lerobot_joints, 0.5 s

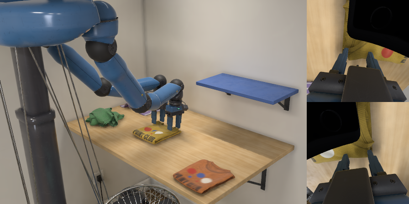R joints -15 31 62 2 -100 -75, 579 -76 46, -10 0 -99, 99 0 -10, 50. L joints -18 33 60 2 -98 -72, 579 48 47, -10 0 -100, -100 0 10, 50. Torso joints 670. Base. Camera -617 -1297 815, 62 71 -34, 75 -67 -4
{"right_j1.pos": -14.8, "right_j2.pos": 31.5, "right_j3.pos": 62.5, "right_j4.pos": 1.8, "right_j5.pos": -99.6, "right_j6.pos": -74.7, "right_grip.pos": 53, "left_j1.pos": -17.9, "left_j2.pos": 32.9, "left_j3.pos": 60.1, "left_j4.pos": 1.7, "left_j5.pos": -98.4, "left_j6.pos": -72.1, "left_grip.pos": 54, "t1.pos": 669.6, "forward.pos": 0.0, "left.pos": 0.0, "turn_left.pos": 0.0}

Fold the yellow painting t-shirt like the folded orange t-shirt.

{"right_j1.pos": -14.8, "right_j2.pos": 32.0, "right_j3.pos": 57.7, "right_j4.pos": 1.8, "right_j5.pos": -95.3, "right_j6.pos": -74.8, "right_grip.pos": 53, "left_j1.pos": -17.9, "left_j2.pos": 33.7, "left_j3.pos": 54.9, "left_j4.pos": 1.7, "left_j5.pos": -94.0, "left_j6.pos": -72.2, "left_grip.pos": 54, "t1.pos": 669.6, "forward.pos": 0.0, "left.pos": 0.1, "turn_left.pos": 0.0}
